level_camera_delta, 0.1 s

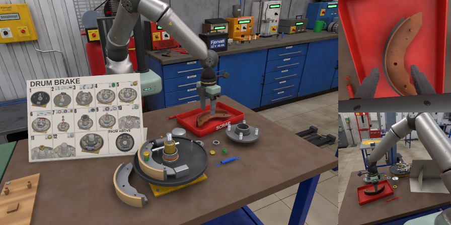R 148 430 875, 0 100 0, 48 0 -88, 56. Camera 487, -3 44 90, 100 6 0

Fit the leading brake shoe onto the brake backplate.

R482485478500529500497
